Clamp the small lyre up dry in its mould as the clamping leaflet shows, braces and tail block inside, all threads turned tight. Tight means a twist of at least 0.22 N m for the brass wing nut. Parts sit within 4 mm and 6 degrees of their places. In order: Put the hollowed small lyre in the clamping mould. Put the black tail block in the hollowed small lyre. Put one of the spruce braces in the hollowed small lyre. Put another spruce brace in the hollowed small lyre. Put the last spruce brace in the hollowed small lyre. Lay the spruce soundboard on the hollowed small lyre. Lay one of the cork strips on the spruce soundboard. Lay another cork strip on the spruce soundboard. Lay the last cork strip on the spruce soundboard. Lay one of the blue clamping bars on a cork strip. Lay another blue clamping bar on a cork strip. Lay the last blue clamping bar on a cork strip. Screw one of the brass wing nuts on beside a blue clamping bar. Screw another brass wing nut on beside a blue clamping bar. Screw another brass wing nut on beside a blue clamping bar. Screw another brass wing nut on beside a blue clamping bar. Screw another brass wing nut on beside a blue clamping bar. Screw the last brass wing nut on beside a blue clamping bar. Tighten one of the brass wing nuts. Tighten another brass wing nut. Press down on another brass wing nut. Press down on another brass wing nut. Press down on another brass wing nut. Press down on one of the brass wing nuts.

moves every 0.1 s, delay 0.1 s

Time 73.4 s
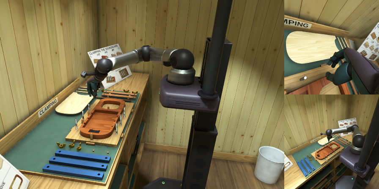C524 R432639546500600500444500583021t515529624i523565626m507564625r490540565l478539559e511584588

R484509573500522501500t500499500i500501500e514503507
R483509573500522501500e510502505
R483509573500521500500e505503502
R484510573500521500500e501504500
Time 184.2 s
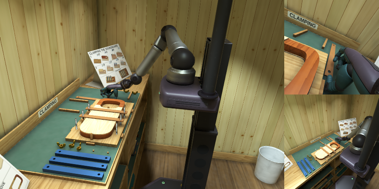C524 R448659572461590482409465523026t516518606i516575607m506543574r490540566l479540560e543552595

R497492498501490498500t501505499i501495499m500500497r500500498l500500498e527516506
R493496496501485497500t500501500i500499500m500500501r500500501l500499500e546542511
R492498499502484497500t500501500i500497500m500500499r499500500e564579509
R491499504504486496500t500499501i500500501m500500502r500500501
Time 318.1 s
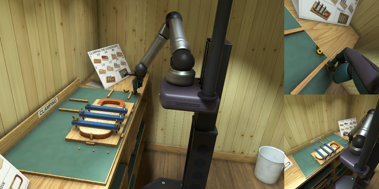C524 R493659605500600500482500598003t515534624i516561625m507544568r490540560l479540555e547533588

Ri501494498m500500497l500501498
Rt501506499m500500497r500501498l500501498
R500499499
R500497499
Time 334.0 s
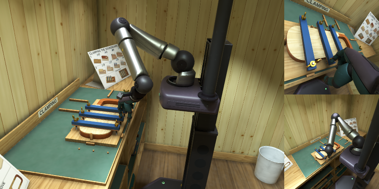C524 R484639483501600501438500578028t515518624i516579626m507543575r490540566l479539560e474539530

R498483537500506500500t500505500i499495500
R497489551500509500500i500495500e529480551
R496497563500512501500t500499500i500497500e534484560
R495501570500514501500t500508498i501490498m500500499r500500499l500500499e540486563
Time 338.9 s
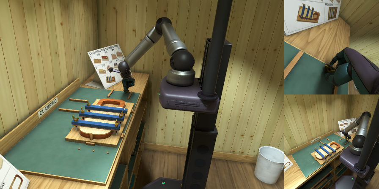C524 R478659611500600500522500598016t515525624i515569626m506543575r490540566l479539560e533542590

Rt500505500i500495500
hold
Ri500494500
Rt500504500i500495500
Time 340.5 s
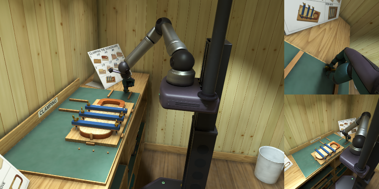C524 R478659611500600500522500598004t514532624i516559625m507544566r490541559l479541553e533542590

R501481494500497500500t503508498i501493498m500501498l500501498e508487496
R501470487500492500500t502507498i501495498e512476492
R501458474500485500500t501505499i500495499l500499500e517463485
R502451463500479500500t501504499i500496499m500500502r500500501l501499502e521454479
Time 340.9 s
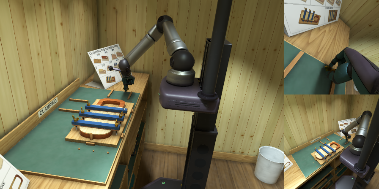C524 R477651608500600500516500599005t516532624i516560625m507545564r490542557l478542552e536535588

R502449455500476500500t501506498i501494498r500500502e523452475
R503451454500475500500t501506499e523453472
R502457457500477500500t501504499i501496499m500499502e521459473
R502465463500481500500t501508498i501493498e518466475
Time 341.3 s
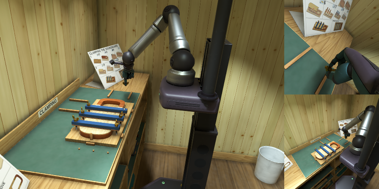C524 R477636594500600500490499599006t516532624i516560625m507544566r490542559l479541553e543521579

R502477475500487500500t501512497i501489497m500500499r500500499
R502487486t501511497i501489497m500501498r500501498l500500499
Rt501509497i501490497m500500497l500501498
Rt501507498i501492498m500501498r500501498
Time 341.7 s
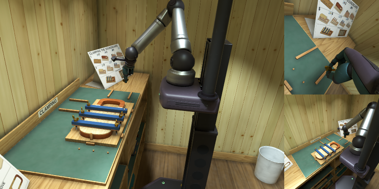C524 R477630588500600501479499598004t515533624i515560626m507544565r490543557l478541552e546515575

Rt502505498i501494498m500500499
Rt501504499i500496499m500500501r500499501l500499501
Rt501503499i500497499m500499503r500499503l501499502 B500499500
Rt501505499i501496499m499499504r500499503l501499503 B500491500
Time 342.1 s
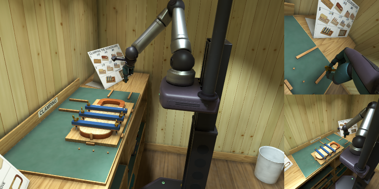C524 R477630588500600500478500598006t516532624i515560626m507544565r490542558l478541553e546515575

Rt501506499i501494498m499500502 B499476499
Rt501507499i501493498l500499500 B499460498
Rt501507498m500501499r500500499l500500499 B498449497
Rt501507498m500500499 B498447497
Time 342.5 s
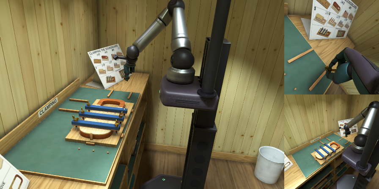C524 R480630603500600501479499598005t516532624i516560626m506544567r490542560l478540554e549515589

Rt501505499i501495499 B499452497
Ri501496499 B500465498
Rt500504499i500496499m500500501r500500501l500500501 B500483499
Rt501503499i500497499m500500502
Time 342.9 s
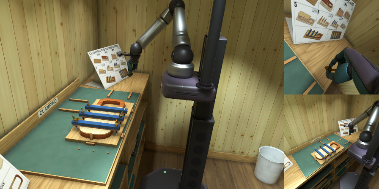C524 R484630620500600500480500598005t516532624i516561626m506544566r490542559l478541554e552515604

Rm500500503r500500502l501499502
Rt500502499i500498499r500499502
Rt500503499i500497499m500500502r500499502l501499502
Rt500506498i501494498l500500501
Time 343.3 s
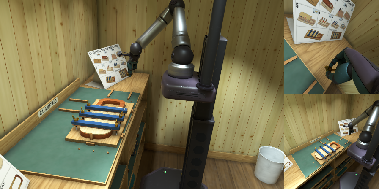C524 R483630618500600501480499598006t516532624i515561626m506544569r490541562l479539556e552515604

Rt501511497i502490497m500500499r500501498l500501499
Rt502515496i503485495m500500497r500500497l500501498
Rt502519494i503481493r500500497l500501498
Rt502517495i502482494m500500497r500501497l500501498
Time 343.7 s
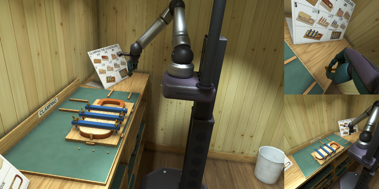C524 R483630618500600500480500598003t515533624i516560625m506544567r490541559l479540554e552515604

Rt502515495i502485494m500500497l500501498
Rt502513496i502488496l500501498
Rt502509497i502491497m500501498r499501498l500501498
Rt502506498i501494498
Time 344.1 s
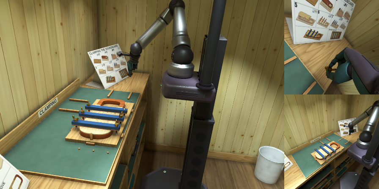C524 R483630618500600500480500598004t515533624i516560625m506544564r490542557l478542552e552515604

R501499495t501505499i500495499
R501500481500498500500m500500501r500500501l501499501
R501501464500495500500t501508498i501492498
R501501447500493500500t501506498i501494498e484498495
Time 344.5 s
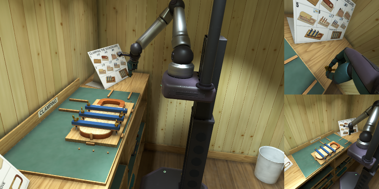C524 R483630614500600500478500598005t516532624i515560626m506545564r490543557l478541552e551514603

R501502434500491500500t501504499i501495499m500500501r500500501e477499495
R501502427500490500500t500503499i500497499m500499502r500499502l500499501e470501495
R502503424500490500500m500499503r500499503l500499502e462504494
R502503423500490500500t500503500m500499503l500499503e456506492
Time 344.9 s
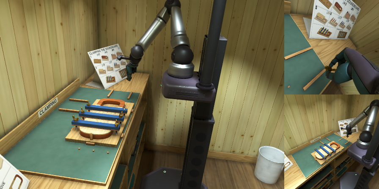C524 R483631593500600501468499595005t516532624i515561626m507544566r490542559l478540553e542514602

R502503422500490500500m500500503r500500502e449509489
R502502423500490500500t501505499i501495499e444511485
R502502422499490500500t501504499i501496499e439514480
R502502423499489499500t500503499i500497499e436517474
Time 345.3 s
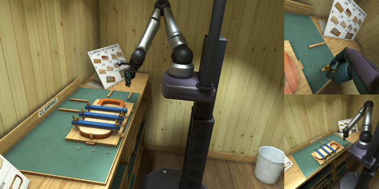C524 R482632568499600501458499591005t516532625i516561626m507544569r490542561l478540555e525517598

R502503423499489499500t500502499r500499501e434518467
R502503423500489499500i500498499m500500501l501500501e433520459
R502503423500490500500m500500502r500499502e435521451
R503502424500490500500t501506499i501495499m500500501r500500501e441521446
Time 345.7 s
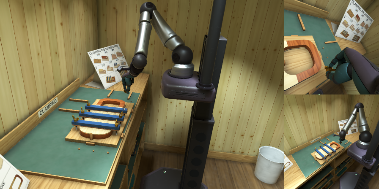C524 R481633544500600501448500585006t516532624i515561625m507544570r490541562l479540556e503523587

R503502427500490500500t501510498i502491498m500500499r500501499l500500499e448521443
R503503433499491500500t501514496i502486496m500500497r500500497l500500498e458519445
R502504442499492500500t501511496i502488496m500500497r500500497e466518450
R502506454499494500500t501508497i501492497m500500497r500500497l501501498e474516459
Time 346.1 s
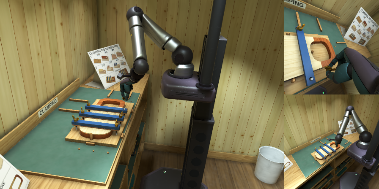C524 R481634522500600500440500580004t516533624i516560626m507544568r490541560l478540555e488529570

R502508467t501505498i501494498m500500497l501501498e481515469
R502506481500497500500t501505499i500496499m500501498r500501498l500501499
Rt501508498i501493498
Rt501510497i501490497m500501499r499501499l500500499
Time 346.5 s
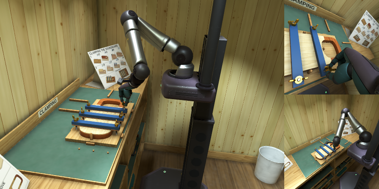C524 R481636514500600500437500577005t516533624i516560626m507545565r490542558l478541553e483533562

Rt501509498i501491497m500500499r499501499l500501499
Rt501508498m500500498r500501498
Rt500507499i501492498r500501499
Rt501507498i501494498
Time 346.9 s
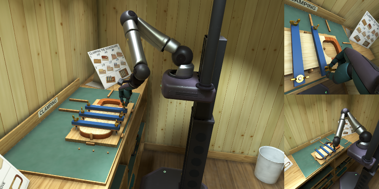C524 R481636514500600500436500577005t516532624i516560625m507545563r490543557l478542552e483533562

Rt501506499i501495499m500500501
R501500502t501504499i501496499m500500502r500499501l501499501
Rt500503499i500497499m500499503r500499502l501499502
Rm500499504r500499503l501499503
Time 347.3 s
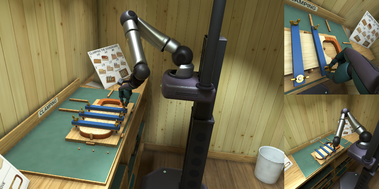C524 R481636514500600500436500577005t516532624i516561626m507544565r490542558l479541553e483533562

Rt500502499i500498499m499499504r500499503l500499503
R501499501i500497499m499500503r500499503
Rt501506499i501494499
Rt501510497i501490497m500500499r500500499l501500499
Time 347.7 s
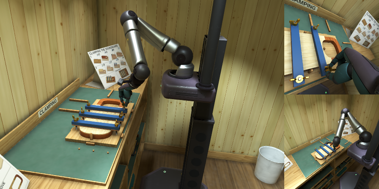C524 R481636514500600500436500577005t516532624i515561625m506544569r490541561l478540556e483533563

Rt501514496i502486496m500500497r500501498l501501498
R501501501t501511497i502489497r500501497
R501503500500500501500t501508498i501492498m500500497r500501497l500501498
R502505500t501506499i501494498m500501498l500500498
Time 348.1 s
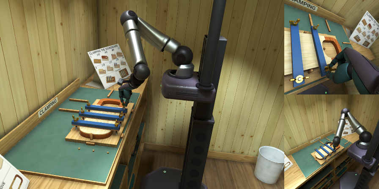C524 R481636514500600500436500577004t515533624i516560626m506544566r490542559l479541553e483533562

R502505501t501504499i501496498l500500499
R502504502500500501500t501503499i501497499m500500501r500500501l500500501
R501503503i500498499m500499503r500500502l500499502
R501503502m500499504r500499503l501499503
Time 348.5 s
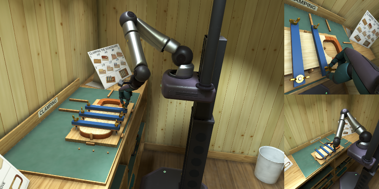C524 R481638514499600501436499577005t516532624i516561626m506544566r490542559l478541553e482534561

R501504501t500506498i500494498m500500502
Rt500509497i501490497m500501499r500500499l500500499
R501502501t501514496i502486496m500501498
Rt502516495i503483494m500500497r500501497l500501498
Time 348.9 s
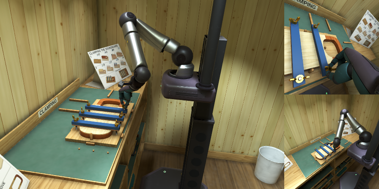C524 R481639514499600501436499577004t515533624i516560625m506544567r490541559l478540554e481535561

Rm500500497l501501498
Rt501513496i502486495r500501498
Rt501511497i501489496m500501498l500501498
Rt501508498i501491498
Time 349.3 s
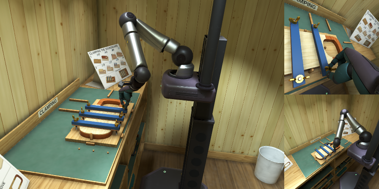C524 R481639514499600500436499577004t515533624i516560625m506545564r490542557l479541552e481535561

R501501501t501507498i501492498r499501499
R501503500t501506498i501494498
R501504500501500500500t501505499i501495498m500500501r500500501l500499501
R501505500t501504499i501496499m500500502
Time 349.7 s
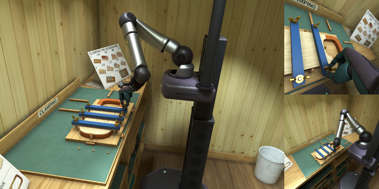C524 R481640514499600501436499577005t516532624i516560625m506545563r490543556l478542551e481536561

R502503500t500502500i500498500m500500501l500500501
R503502500t499500500i499500500m500500499r500500499l500501499
R503500499t500498500i500502500
R504500498t500495500i499504500
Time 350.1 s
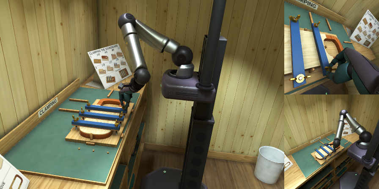C524 R481641514499600501436498577007t515532624i515562626m507545563r490543556l478542551e480536559

R512496501499496500500t500487500i500513499m500499503r500499502l500500501e501499502
R522492505499490499500t500486500i500518499r500499504l501498505e505493507
R530491502499488499500i500514499m500499508l501497505e503492502
R531493494i500505500m500499507r500499506l500499504e498498488
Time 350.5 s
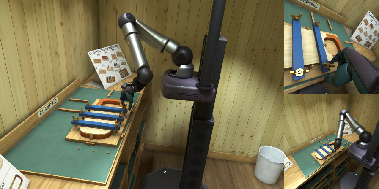C524 R486639514499600501431499572028t515518624i515579625m507544567r490542560l478540555e481535560

R524497483i500499500m500500506l500500503e493505476
R514499474i500496500m500500503r500499505l500500503e491509470
R500500472i500494500m500500502r500500502e492508475
R487500474i501493500r500500502e495505484
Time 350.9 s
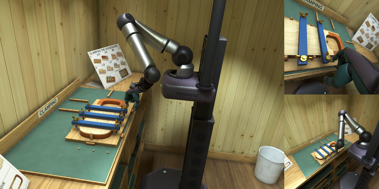C524 R491639508500600501428499570031t515516624i514581625m507543573r490540565l478540558e479537552

R477500484i501493500l501500501e498502499
R471500496
R473500511i501498500
R480499523i501501500
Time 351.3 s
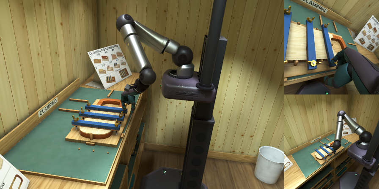C524 R484639505500600501428500570027t515516624i515572625m507543574r490541566l479540559e479537553

R493499529
R507500531i500505501e509493526
R519500524i500506501e505497515
R528500514i499507501e499501502
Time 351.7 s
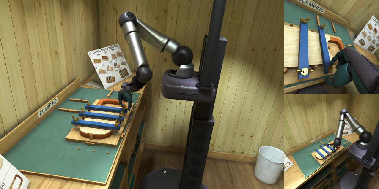C524 R483639513500600500428500569028t515516624i516575626m507543574r490541566l479540559e482534561

R530499500i499505500e494505486
R528500486
R518500476i499499499
R506500471i499496500
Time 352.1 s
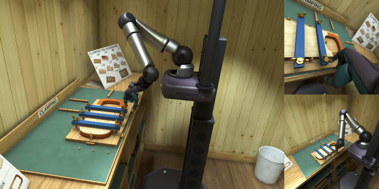C524 R491639511499600500428499569032t515516624i515583626m507543574r490541566l479540559e479536555

R491500474i500494500
R479500480i500493500e497505495
R473500492i501493500
R471500505i502495500
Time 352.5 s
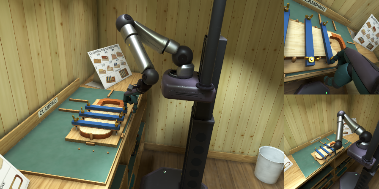C524 R487639504500600501428499570028t515516624i514576625m507543574r490541566l479540559e478538551

R477500519
R487500528i501501500
R502499531i500504500e509492528
R515499527i500506500
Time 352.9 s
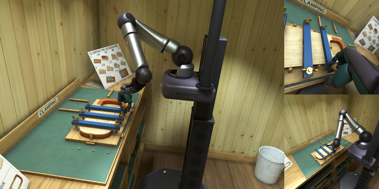C524 R481639510500600500428500569026t515516624i516572625m507543574r490541566l479540559e481535559

R526500517i499507500
R531500505i499506500
R529500491
R522500479i499500500e489510471
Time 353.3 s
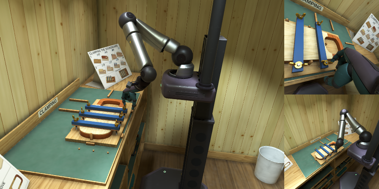C524 R489639513499600500428499569031t515516624i515581625m507543574r490541566l479540559e480535558

R509500473i499497500e491510471
R496500471i500495500e492510479
R483500478i501494500
R474500487i501493500
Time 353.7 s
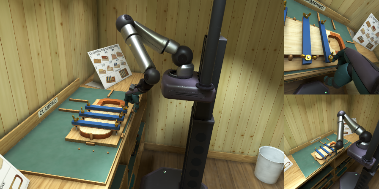C524 R490640505500600501428499570031t515516624i514580625m507543574r490541566l479540559e478538551

R472500501i502494500
R476500515
R487500524i501501501e507493530
R499499528i500503501
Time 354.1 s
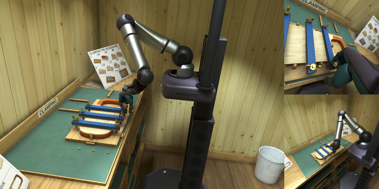C524 R482640507500600501428499570026t515516624i516571625m507543574r490541566l479540559e479537556

R505499522i500505501
R507500515i499506500
Ri499507500
hold
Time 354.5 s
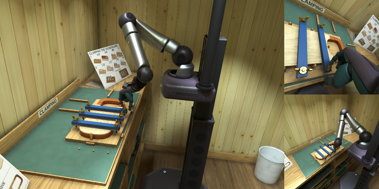C524 R483640512500600500428500569029t515516624i516577626m507543574r490541566l479540559e481535560

R502499502i499503500
hold
Ri498501500
R502499501
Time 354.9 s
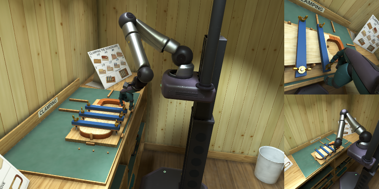C524 R483640513500600500428500569030t515516624i515579626m507543574r490541566l479540559e481535561

R504499502
R506500503i499499500
R508500503
R509500503
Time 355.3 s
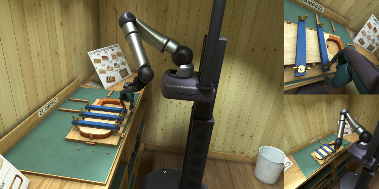C524 R484640513500600500428499569030t515516624i514579626m507543574r490541566l479540559e481535560

R510499503i500498500
R510499502
R509499501
R509500500i500497499
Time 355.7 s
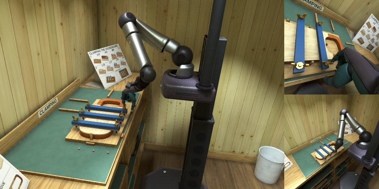C524 R487640513500600500428499569030t515516624i515579626m507543574r490541566l479540559e481535560

R509500499
R509500498i500496499
R509499497i500496500
R508499496
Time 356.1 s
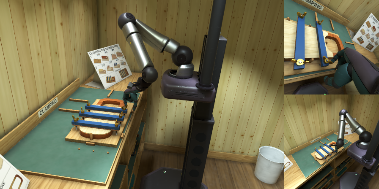C524 R489640513500600500428499570030t515516624i515579625m507543574r490541566l479540559e480536558

R507499495500503500500e495506495
R505500494500508500500i501495500
R503500493500512500500i501494500
R502500492500511500500
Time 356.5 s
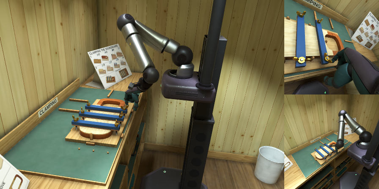C524 R491640511500600501433499574030t515516624i515579625m507543574r490541566l479540559e479538555

R502499492
R502499492i501493499
R502500492
R501500491
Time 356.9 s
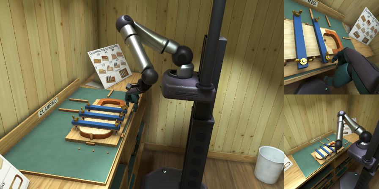C524 R491640509500600501437499578030t515516624i515579625m507543574r490541566l479540559e478539552

R500500491i501492499
R499499491
R497499491i502490499
R496499491
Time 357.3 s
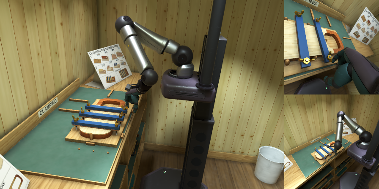C524 R491640507500600501438499578030t515516624i514580625m507543574r490541566l479540559e477539550

R495499491i502489499
R494499492i502492500
R493499492
R491499492i503492500
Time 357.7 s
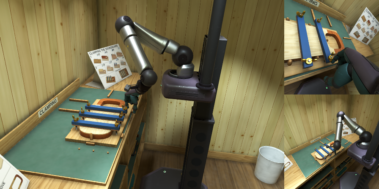C524 R490640506501600501438499578029t515516624i513577625m507543574r490541566l479540559e477539549

R489500492
R488500493i504492500e499502504
R500500499500500500500i504493500
hold
